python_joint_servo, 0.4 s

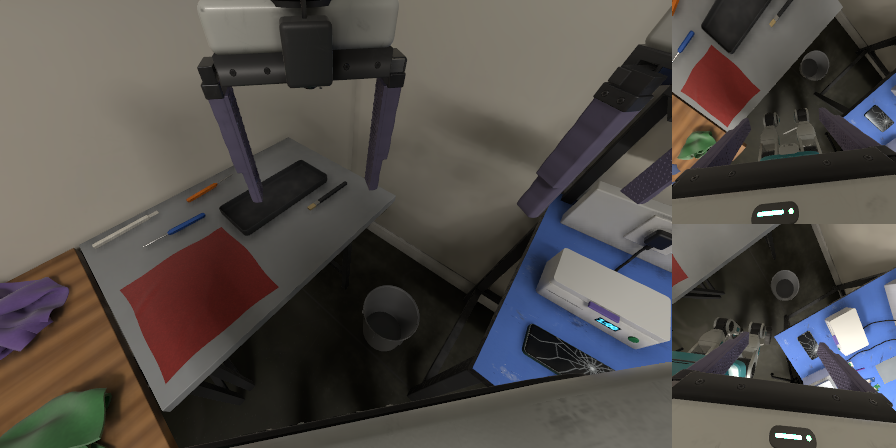R joints -1 117 32 121 -50 99 -138, 297 -326 1116, 0 0 -100, 0 -100 0, 128. L joints 119 8 -85 88 118 -100 83, 371 -23 1114, 0 0 -100, 0 -100 0, 128. Torso joints 338. Base. Head -9 50. Camera 145 -13 1303, 64 -10 -76, -16 -99 0
right.servo_j([-0.012, 2.051, 0.553, 2.108, -0.880, 1.725, -2.406])
right.gripper.move(0.128)
left.servo_j([2.072, 0.148, -1.480, 1.538, 2.067, -1.738, 1.455])
left.gripper.move(0.128)
torso.move(0.338)
base.move(0.000, 0.000, 0.000)
head.move(-0.157, 0.871)

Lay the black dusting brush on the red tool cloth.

right.servo_j([-0.020, 2.061, 0.557, 2.106, -0.875, 1.718, -2.405])
left.servo_j([2.071, 0.152, -1.480, 1.538, 2.067, -1.739, 1.452])
base.move(0.026, 0.002, 0.127)
